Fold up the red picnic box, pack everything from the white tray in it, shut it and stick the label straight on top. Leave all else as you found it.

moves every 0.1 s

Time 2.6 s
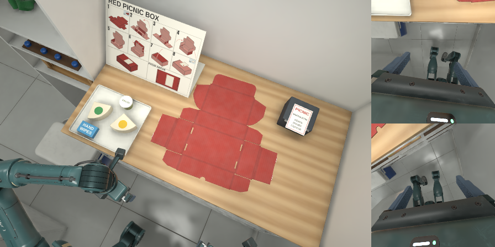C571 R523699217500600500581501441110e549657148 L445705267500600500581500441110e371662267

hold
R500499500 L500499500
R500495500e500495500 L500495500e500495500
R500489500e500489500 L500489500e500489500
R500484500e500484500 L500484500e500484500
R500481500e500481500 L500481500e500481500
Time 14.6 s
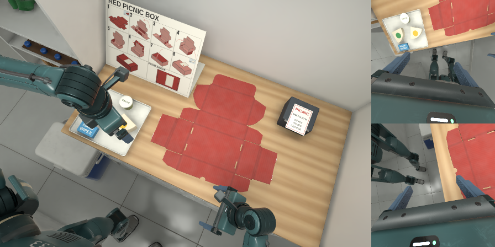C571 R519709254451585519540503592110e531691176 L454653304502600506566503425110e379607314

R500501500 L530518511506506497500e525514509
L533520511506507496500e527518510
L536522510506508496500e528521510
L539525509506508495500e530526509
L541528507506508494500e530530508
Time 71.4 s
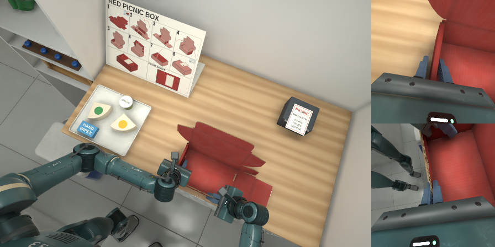C571 R522736263445579527540497591003e529693177 L495740296521579558591506459026e414707291

R499499501 L501508503504497499500
R499497501499499501521 L502503504503497497492
L501502504503498497500
L500503504503498499492
L499504503503498500492
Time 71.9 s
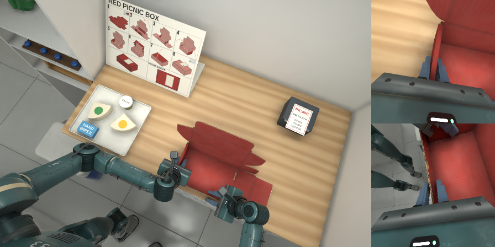C571 R521735263444579526540498592023e529693177 L495739296523578558591503459015e414707291

L499504503503498500494
L499505502502499500495
L499505502
hold
L499505502503499501496
hold
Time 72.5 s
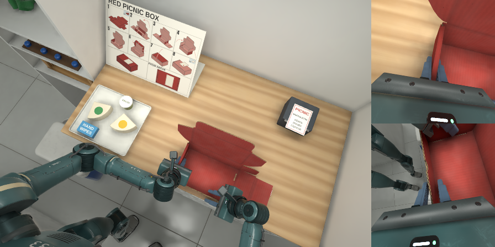C571 R521735263444579526540498592024e529693177 L495739296524578558592502460009e413707291

R501499500
R501493500
R501485500
R500482500
R500482500500500500496
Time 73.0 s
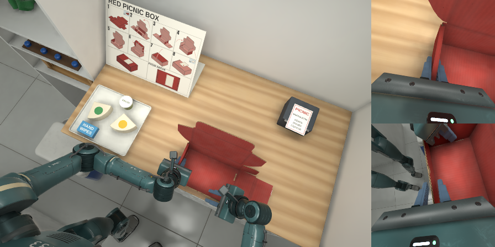C571 R521729263444579526540498592024e530692177 L495739296524578558592502460009e413707291

R501481501
R501482501
R501489500
hold
hold
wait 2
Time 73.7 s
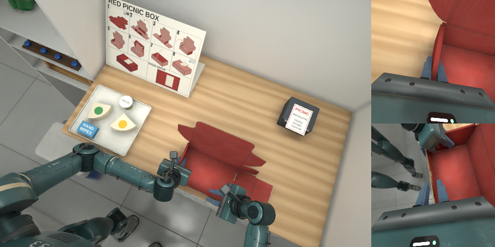C571 R521722263444579526540498592020e531689177 L495739296524578558592502460009e413707291

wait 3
R501502501
hold
R501501500
hold
hold
B500499501
B500497509
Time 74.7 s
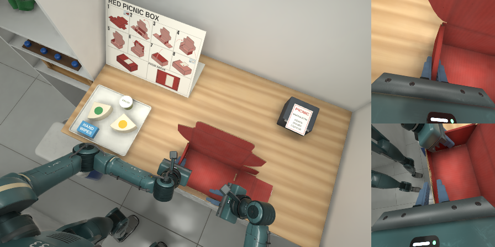C571 R521722263444579526539498592020e531689177 L495739296524578558592502460009e413707291

B501492524
B503486540
L497505504 B505481554
B505478564
B505476569
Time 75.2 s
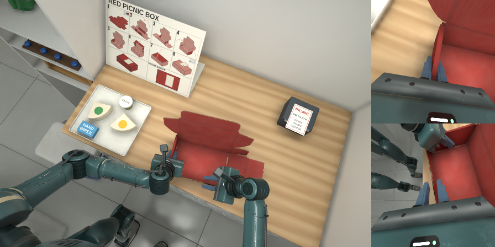C571 R516722276440579515522498597020e540689191 L485739304512578562598502479009e406707285

L496505503502500502500 B505476569
B505478564
B505482554
L496505502 B503486541
B502491525
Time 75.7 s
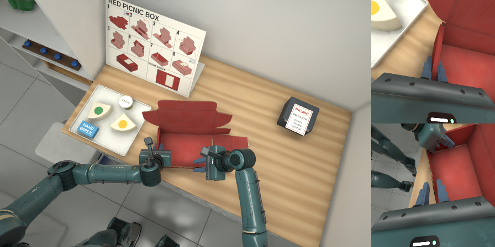C571 R507723289438579503502498600020e548689212 L471739310500578563600502498009e397707275

B501497510
hold
hold
hold
hold
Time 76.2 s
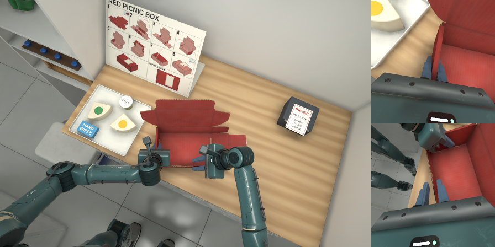C571 R507722289438579503502498600020e549689214 L470739310499578563600502499009e397707274

R502500499496506501500 L495501499500506500500
R505499497491513503497 L490501498500512500500
R506498495489516503500 L488502497500514500500
R505498495490516503500 L487503498500514501500
R505498496490516503500 L487503497501514501500
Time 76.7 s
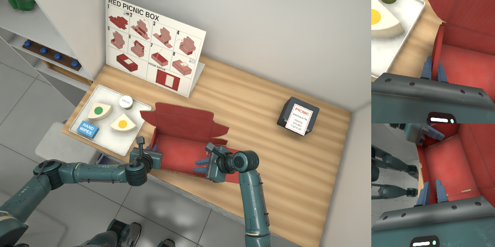C571 R509722288436576506525514596017e550690211 L466739309513578561598501478009e386707275

R506498496489516503497 L486504497501514501500
R505499495489515503500 L486505497501515501500
R506499495490515503500 L486505498501514501500
R506498496490516503500 L490505499501509501500
R506498496490516503497
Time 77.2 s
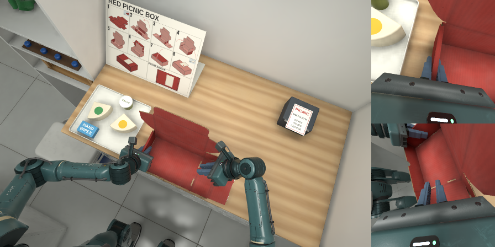C571 R513720285434574510550533580011e553690206 L461739307525578557591501459009e373704276

R505499496489515503500
R506499496489515503500
R506499496490516503500
R506499496490516503500
R506499496490515503500
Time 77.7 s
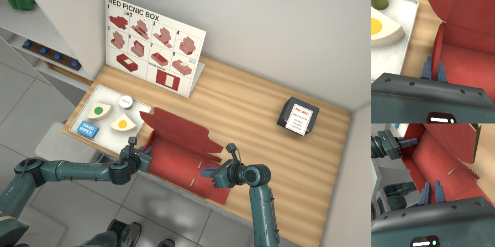C571 R515720283434573515566548557011e555690201 L461739307525578557591501459009e372704276

R506499496490515503503
R506499496490516503500
R507499496490516503494
R508499496491516503500
R508500497491517502500e506495487
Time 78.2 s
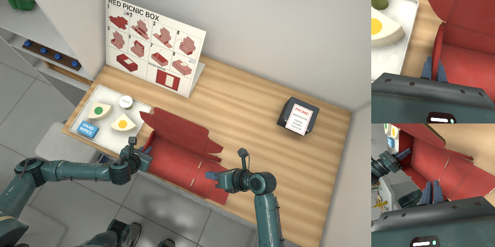C571 R520719280435573522576561523005e557689195 L461739307525578557591501459009e372704276

R509501496492518501500
R510501496494518501497
R512503496496517499500
R513504497499517497500
R514506499505513493500
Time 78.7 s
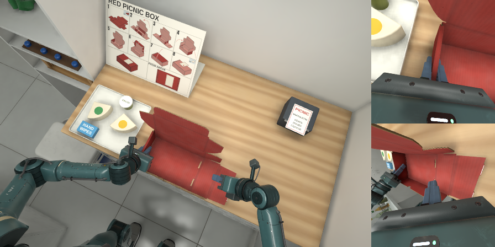C571 R525720279444576534579561495000e560687185 L461739307525578557591501459009e372704276

R513508500511507490500
R511507502514502488500
R509506503513499489500
R505504502508499493500
hold
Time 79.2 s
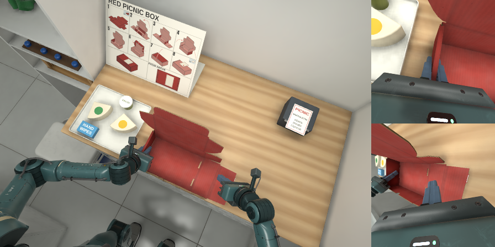C571 R530723279460575553589546501000e561685176 L461739307525578557591501459009e372704276

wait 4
R499500501
hold
hold
hold
R503503502506498495500
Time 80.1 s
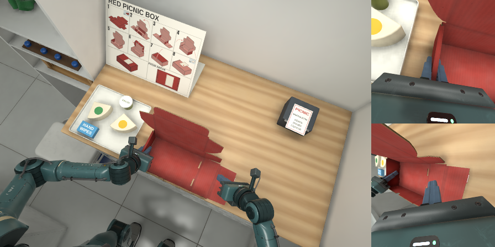C571 R530723279460575553588547501000e561685176 L461739307525578557591501459009e372704276

R506505504512497490500
R508507505515496488500
R508507508515496488500
R509509516513497489500
R510512526510498491500
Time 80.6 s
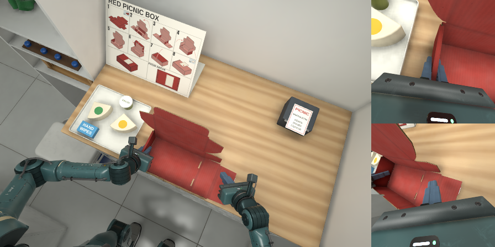C571 R534727283470567568595526516000e560687172 L461739307525578557591501459009e372704276

R512514538506499495500
R509515547
R497513549
R484509541
R482504512499500499500
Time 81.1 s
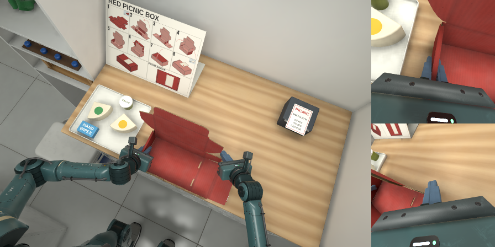C571 R535733306472564572596521519000e552697191 L461739308525578557591501459009e372704276

R483504481496500499500 L498505500
R482505469494501500500
R479506471492503502500
R478507478490506504500
R476504486489509506500
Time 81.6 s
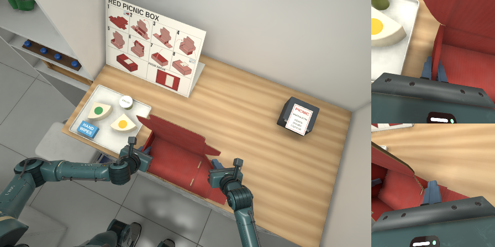C571 R526733295474571566596524512000e553697185 L461739308525578558591501459009e372704276

R475502491488511507500
R475501496488511506500
R476499501488512505500
R477499506489512505500
R479500511489512506500
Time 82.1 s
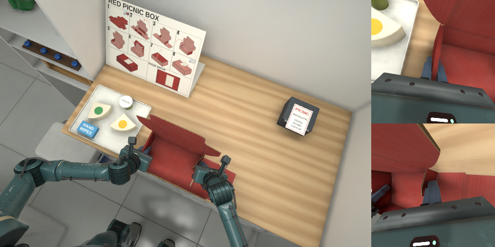C571 R514734293480581555593533486000e548701193 L461739308525578557591501458009e372703276

R482501516489511505500
R486500523492508503500
R491500526495505502500
R495501518
R499500507500501500500
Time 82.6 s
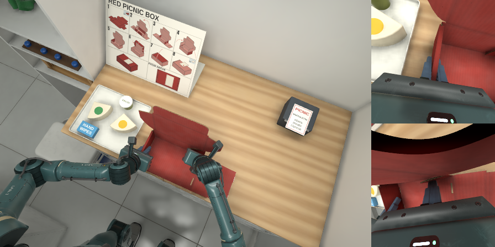C571 R507734303481587546588535469000e540703208 L460739308524578558592501460009e373704276

R501500502
hold
hold
R506489487e512495489
R511476473
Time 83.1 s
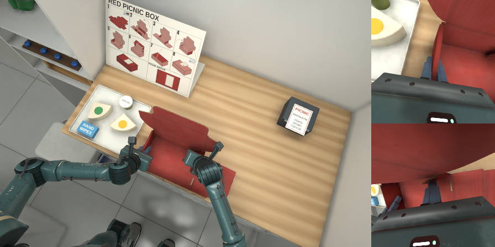C571 R508730300482587546588535469000e542702207 L461739308525578558591501459009e373704276

R513469467498500501500
R511470467496499502500
R505480460491498503500
R498493451487497505500
R495499446485497506500
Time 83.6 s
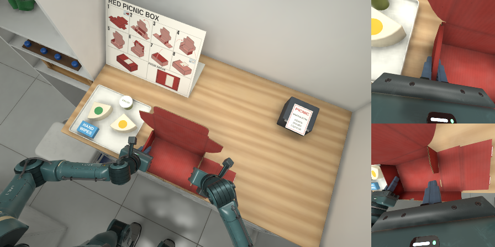C571 R511720278476591533587535466000e551697197 L461739308525578557591501459009e372704276

R495501446485497506500
R495508450486497505500
R495518458487497504500
R497533474492498503500
R500541492
